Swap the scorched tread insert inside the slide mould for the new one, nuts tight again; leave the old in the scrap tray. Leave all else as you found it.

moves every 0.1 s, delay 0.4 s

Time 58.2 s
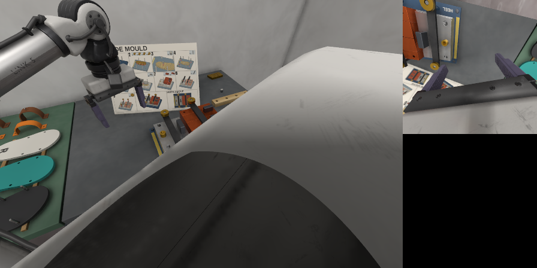C547 R446577336501600500433500426110e407543258 E451546

hold
R500498500
R500493500e500493500
R500486500e500485500
R500479500e500479500
R500475500e501477500
R500474500e501477501
R500476500e500478500
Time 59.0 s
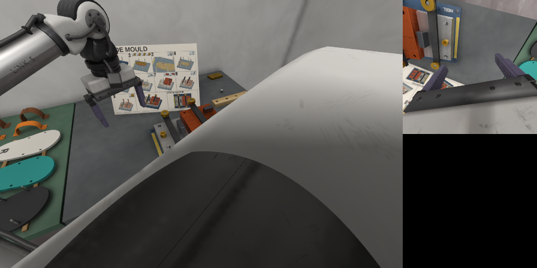C547 R446576336501600500433500426110e407543258 E451546

R500478500e500478500
R500479500e500479500
R500479500e500479500
R500479500e500479500
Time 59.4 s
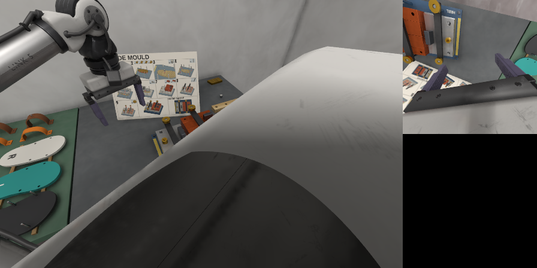C547 R446575336501600500433500426110e407542258 E451546

R500480500e500479500
R500480500e500479500
R500479500e500479500
R500479500e500479500
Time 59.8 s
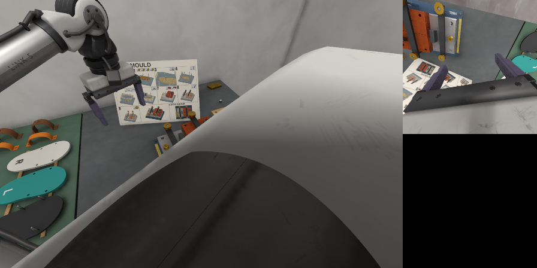C547 R446575336501600500433500426110e407542258 E451546

R500482500e499481500
R500489500e498485499
hold
hold
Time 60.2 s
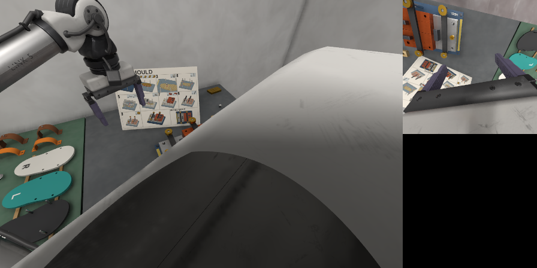C547 R446575336501600500433500426110e407543258 E451546

hold
hold
hold
B500499499
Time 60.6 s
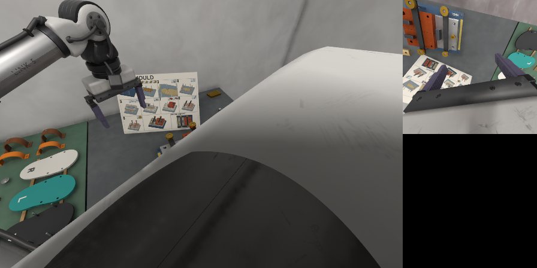C547 R446577336501600500433500426110e407543258 E451546

B500495494
B499489486
B498481477
B497474470
B497468463
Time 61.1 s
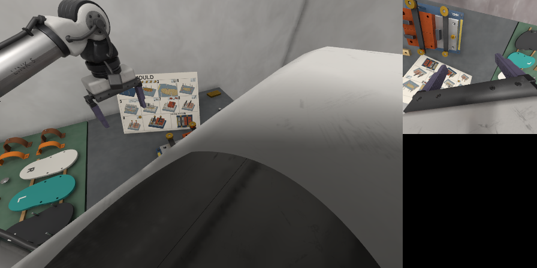C547 R446577336501600500433501426110e408543259 E451546

B496464457
B496461453
B496459450
B495459450
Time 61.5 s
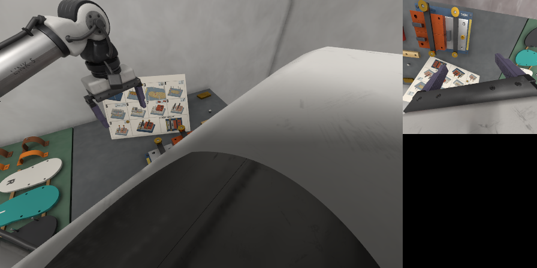C547 R446577336501600500433501426110e409543261 E451546

B495460451
B496462454
B496465458
B497470464
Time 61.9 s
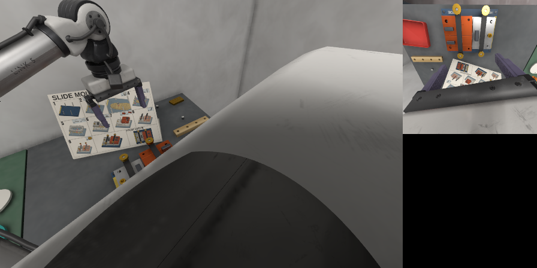C547 R446577336501600500433500426110e410543262 E451546

B498476470
B499483478
B499490487
hold
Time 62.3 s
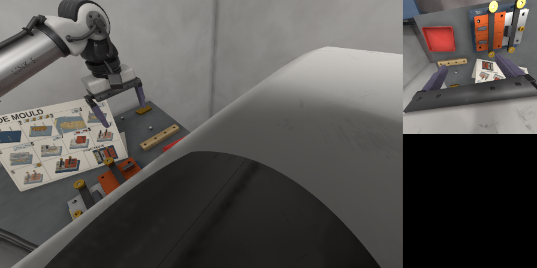C547 R446577336501600500433500426110e409543260 E451546

hold
hold
hold
hold
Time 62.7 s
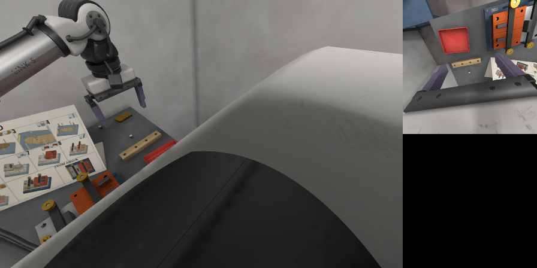C547 R446577336501600500433500426110e407543258 E451546

hold
hold
E505501
E525504
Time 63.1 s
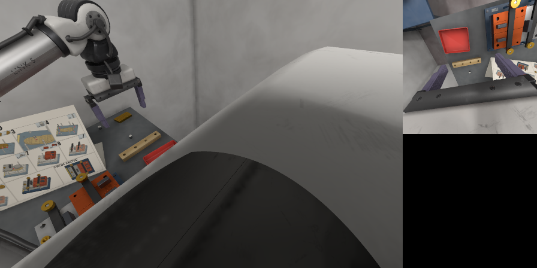C547 R446577336501600500433500426110e407543258 E451546

E557510
E591516
E619521
E632524
E629523
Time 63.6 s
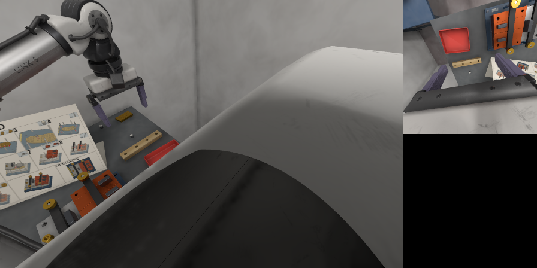C547 R451576339501600500430500429110e409543263 E454546

E609519
E575513
hold
hold
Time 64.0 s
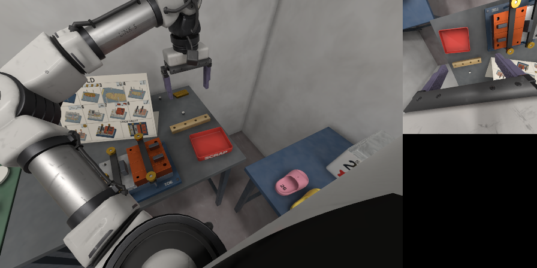C552 R510574349501600499405500469110e438541301 E481551

hold
hold
hold
hold
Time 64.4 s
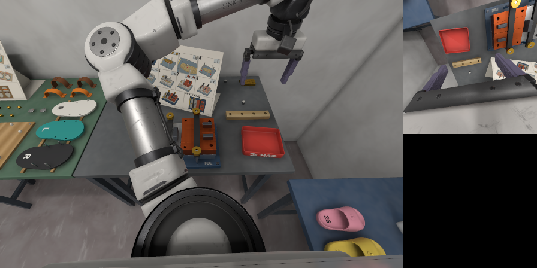C555 R549573340500600499400500501110e465539317 E499554

R499500500500502500460
R495502498500510500460
R490505495500521500460
R483510491500536500460e482516498
R477512489500548500460e476511492
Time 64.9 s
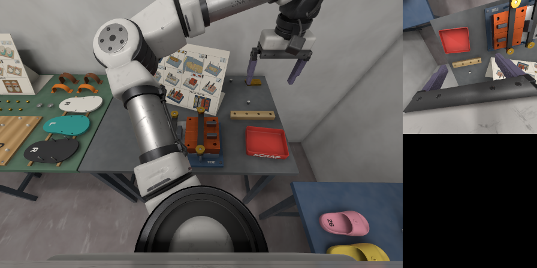C555 R550573340500600499400500503110e466539318 E500554

R473514487500555500471e471503485
R472514486500558500500e470501482
R472514486500559501500e471507483
R472514487500559501500e472507482
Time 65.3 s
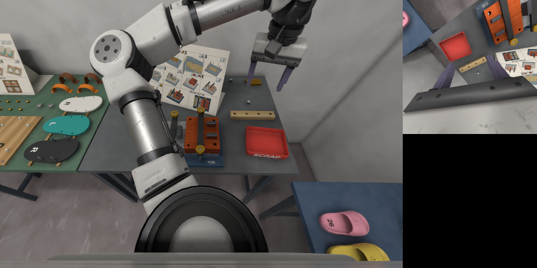C555 R544576337501600499412501548060e459544317 E500554

R472514487500559500500e472505479
R472514486500560500500e472504477
R472514486500560501500e473504476
R472514486500559501500e475506476
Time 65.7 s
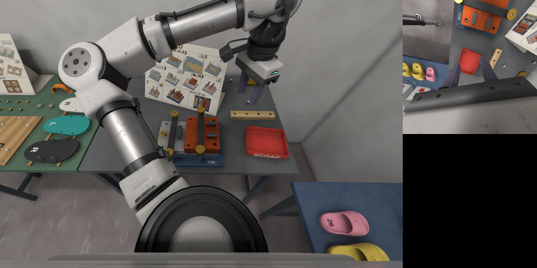C555 R532582331500600500477500597045e447546309 E500554

R472515486500559501500e475508475
R472515486499559500500e476514476
R472514487499559501500e476515475
R472514487500559501500e478523477
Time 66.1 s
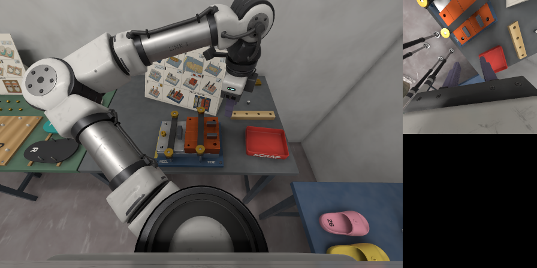C555 R520588326500600500558500581045e435549300 E500554

R474517487500555501500e480511472
R478522489500547500500e483504470
R485528493500532500500e487510479
R492532496499517500500e492518491
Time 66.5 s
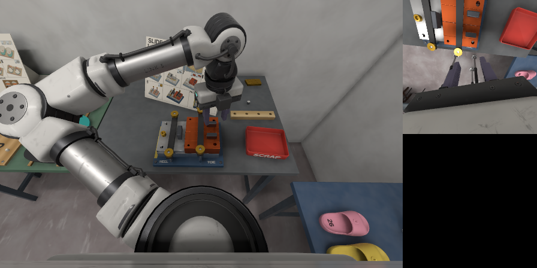C555 R509594320500600500599500510045e426555290 E500554

R498526499499507500500
R500516500500502500500
R500508499
R499504499
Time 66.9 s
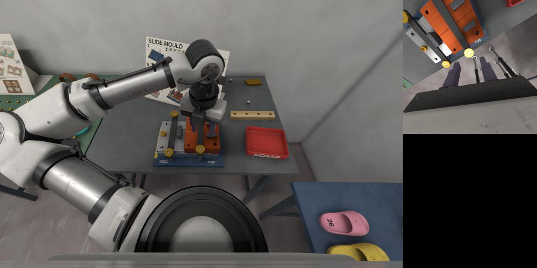C555 R502605317500600500592500462045e420560281 E500554

hold
R500500501
hold
hold
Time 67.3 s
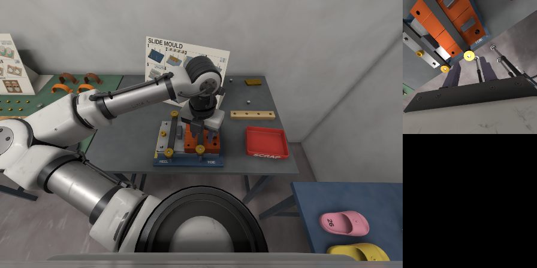C555 R502610317500600500592500460045e419563281 E500554

R499507499
R498516498
R497524497500501500500
R497527497e497512495
R498526497
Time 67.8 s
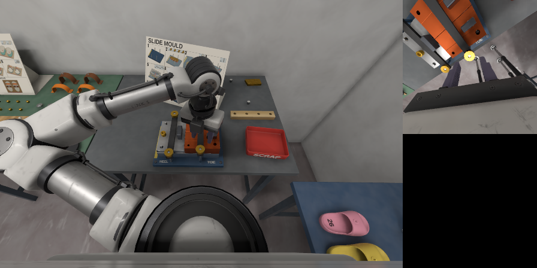C555 R502611317500600500592500460045e419564281 E500554

R499522498
R499516499
R499511500
hold
